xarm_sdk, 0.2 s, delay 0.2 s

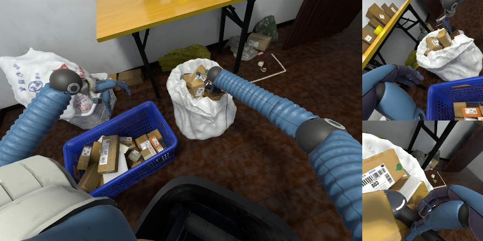R 872 259 424, 3 20 -98, 98 -18 -1, 48, tips 15 11 144, 23 73 142, 6 73 142, -10 74 137. L 423 566 649, 0 0 -100, -100 0 0, 116, tips 15 27 139, 23 -111 142, 6 -111 142, -11 -112 137. Camera 177 44 1161, 44 34 -83, 45 -88 -12
right.set_servo_cartesian([871.7, 258.7, 424.3, -179.4, -11.4, 79.5])
right.set_gripper_position(348)
right.move_thumb(15.3, 10.5, 144.0)
right.move_index(22.9, 73.2, 142.1)
right.move_middle(5.8, 72.9, 141.9)
right.move_ring(-10.3, 73.6, 137.5)
left.set_servo_cartesian([423.2, 565.9, 648.6, 179.9, -0.1, -90.0])
left.set_gripper_position(850)
left.move_thumb(15.1, 26.8, 138.8)
left.move_index(23.1, -110.9, 142.2)
left.move_middle(6.0, -110.8, 142.1)
left.move_ring(-10.6, -111.5, 137.5)

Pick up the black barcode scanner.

right.set_servo_cartesian([871.3, 258.9, 420.0, -179.4, -11.4, 79.5])
right.set_gripper_position(259)
right.move_thumb(15.1, 18.9, 144.8)
right.move_index(22.9, 66.4, 142.1)
right.move_middle(5.8, 66.1, 141.9)
right.move_ring(-10.3, 64.1, 137.5)
left.set_servo_cartesian([423.1, 565.9, 648.4, 179.9, -0.1, -90.0])
